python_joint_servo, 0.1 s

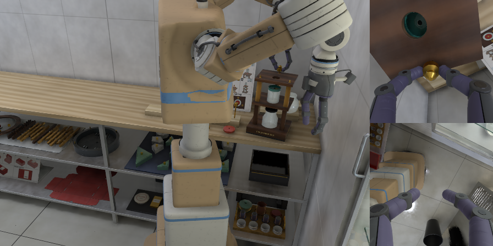R joints 148 54 -123 137 -78 33 -105, 264 -332 421, 0 0 -100, 3 -100 0, 33, tips 0 -25 146, 0 24 147. L joints 117 43 -129 91 -68 14 87, 439 391 310, 8 5 -100, -66 75 -2, 20, tips 0 18 145, 0 -19 146. Torso joints 646. Base. Camera -110 -1034 838, 6 87 -49, 100 -7 0
right.servo_j([2.587, 0.948, -2.139, 2.397, -1.368, 0.583, -1.829])
right.gripper.move(0.033)
right.move_thumb(0.000, -0.025, 0.146)
right.move_index(0.000, 0.024, 0.147)
left.servo_j([2.047, 0.744, -2.254, 1.596, -1.189, 0.236, 1.519])
left.gripper.move(0.020)
left.move_thumb(0.000, 0.018, 0.145)
left.move_index(0.000, -0.019, 0.146)
torso.move(0.646)
base.move(0.000, 0.000, 0.000)

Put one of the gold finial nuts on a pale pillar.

right.move_thumb(0.000, -0.026, 0.146)
left.servo_j([2.031, 0.744, -2.254, 1.593, -1.178, 0.226, 1.520])
left.gripper.move(0.005)
left.move_thumb(0.000, 0.009, 0.142)
left.move_index(0.000, -0.005, 0.141)
